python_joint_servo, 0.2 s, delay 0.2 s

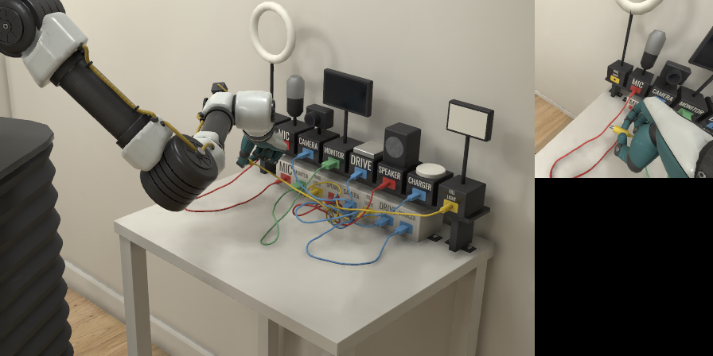R joints -6 48 105 47 -51 38, 461 -400 98, 13 39 -91, 95 -32 0, 1, tips 18 34 107, 19 54 109, 7 45 62, -10 43 56, -22 42 51. Torso joints 422. Base. Camera -1119 -923 809, 87 27 -41, 29 -96 1
arm.servo_j([-0.097, 0.833, 1.825, 0.817, -0.886, 0.656])
arm.gripper.move(0.001)
arm.move_thumb(0.018, 0.034, 0.107)
arm.move_index(0.019, 0.054, 0.109)
arm.move_middle(0.007, 0.045, 0.062)
arm.move_ring(-0.010, 0.043, 0.056)
arm.move_little(-0.022, 0.042, 0.051)
torso.move(0.422)
base.move(0.000, 0.000, 0.000)

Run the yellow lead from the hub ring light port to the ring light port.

arm.servo_j([-0.054, 0.693, 1.853, 0.557, -0.985, 0.851])
arm.gripper.move(0.000)
arm.move_thumb(0.020, 0.051, 0.097)
arm.move_index(0.023, 0.037, 0.097)
arm.move_ring(-0.010, 0.043, 0.055)
arm.move_little(-0.021, 0.041, 0.052)
